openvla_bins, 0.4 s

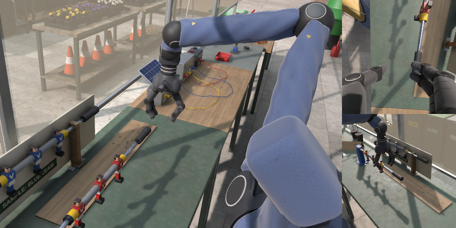R -30 3 1280, -11 88 45, -94 -24 24, 58, tips 0 -41 176, 15 40 178, -15 40 178. Base. Camera 1739, 10 -87 -48

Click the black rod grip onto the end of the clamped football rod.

130 126 126 128 128 128 98 128 128 128 128 128 128 128 128 128 128 128 128
